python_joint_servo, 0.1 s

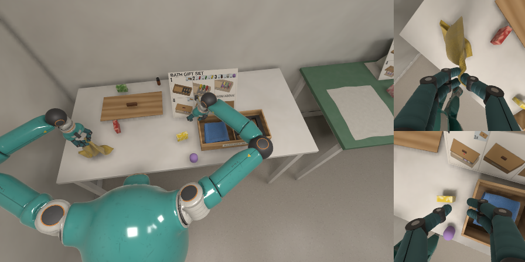R joints 76 84 -58 105 -81 71 -69, 502 -293 193, 25 25 -93, 33 -93 -16, 28, tips 0 -23 145, 12 22 146, -12 21 146. L joints 99 83 -74 117 -76 88 9, 410 267 231, 6 1 -100, 68 -74 3, 0, tips 0 10 145, 12 -5 147, -12 -4 147. Torso joints 476. Base. Camera -106 -244 1101, 50 -5 -86, -12 -99 -2
right.servo_j([1.335, 1.462, -1.018, 1.825, -1.415, 1.235, -1.202])
right.gripper.move(0.028)
right.move_thumb(0.000, -0.023, 0.145)
right.move_index(0.012, 0.022, 0.146)
right.move_middle(-0.012, 0.021, 0.146)
left.servo_j([1.731, 1.451, -1.290, 2.047, -1.334, 1.544, 0.157])
left.gripper.move(0.000)
left.move_thumb(0.000, 0.010, 0.145)
left.move_index(0.012, -0.005, 0.147)
left.move_middle(-0.012, -0.004, 0.147)
torso.move(0.476)
base.move(0.000, 0.000, 0.000)

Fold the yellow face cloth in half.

right.servo_j([1.292, 1.494, -0.984, 1.924, -1.422, 1.120, -1.224])
right.move_index(0.012, 0.022, 0.147)
right.move_middle(-0.012, 0.022, 0.146)
left.servo_j([1.799, 1.344, -1.243, 1.964, -1.309, 1.622, -0.027])
left.move_thumb(0.000, -0.016, 0.131)
left.move_index(0.012, 0.015, 0.136)
left.move_middle(-0.012, 0.017, 0.136)
